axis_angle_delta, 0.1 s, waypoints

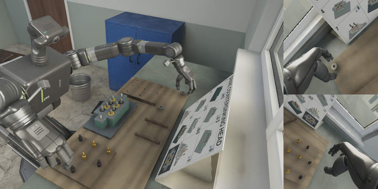R 552 -353 165, 0 0 -100, 100 -1 0, 47, tips 15 16 124, 24 78 126, 7 77 126, -10 40 66, -21 39 60. L 753 326 43, 0 0 -100, -98 18 0, 47, tips 15 -16 124, 24 -77 126, 7 -78 125, -10 -40 66, -22 -39 60. Base. Camera 875 -550 633, -31 74 -60, 91 42 5

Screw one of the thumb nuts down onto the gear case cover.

right position: 0.0 0.0 0.0; rotation: 0.64 -0.76 -0.09 0.4; gripper: 4.7; thumb: 0.0 0.1 0.0; index: 0.1 0.0 0.0; middle: 0.0 0.0 0.0; ring: 0.0 0.0 -0.1; little: 0.0 0.0 0.0
left position: 0.0 0.1 -0.7; rotation: -0.15 -0.93 0.35 0.3; gripper: 3.9; thumb: 0.0 -0.5 0.1; index: 0.0 0.5 0.0; middle: 0.0 0.4 0.1; ring: 0.0 -0.1 -0.1; little: 0.0 0.0 0.0
base: 0.0 0.0 0.0
